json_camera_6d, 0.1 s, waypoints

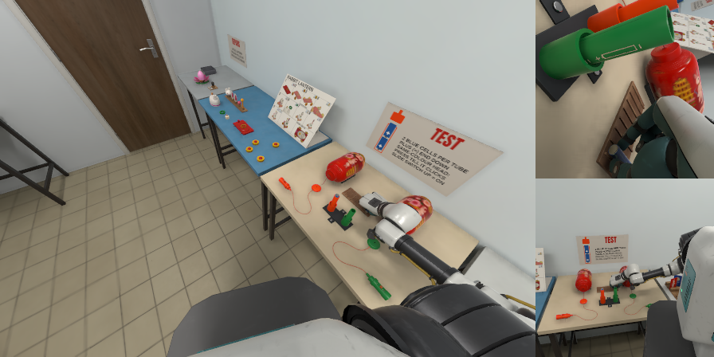R 434 134 771, 43 37 83, -53 -64 56, 3, tips 15 33 124, 16 59 126, 7 43 74, -10 40 66, -21 40 59. Base. Camera 691, 0 -66 -75
{"arm": {"position": [0.434, 0.134, 0.771], "rotation": [-0.732, 0.677, 0.081, -0.529, -0.638, 0.559], "gripper": 0.003, "thumb": [0.015, 0.033, 0.124], "index": [0.016, 0.059, 0.126], "middle": [0.007, 0.043, 0.074], "ring": [-0.010, 0.040, 0.066], "little": [-0.021, 0.040, 0.059]}, "base": [0.000, 0.000, 0.000]}

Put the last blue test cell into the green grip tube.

{"arm": {"position": [0.435, 0.135, 0.772], "rotation": [-0.732, 0.677, 0.080, -0.528, -0.637, 0.561], "gripper": 0.000, "thumb": [0.016, 0.045, 0.121], "index": [0.018, 0.047, 0.122], "middle": [0.007, 0.043, 0.071], "ring": [-0.010, 0.040, 0.063], "little": [-0.021, 0.040, 0.057]}, "base": [0.000, 0.000, 0.001]}
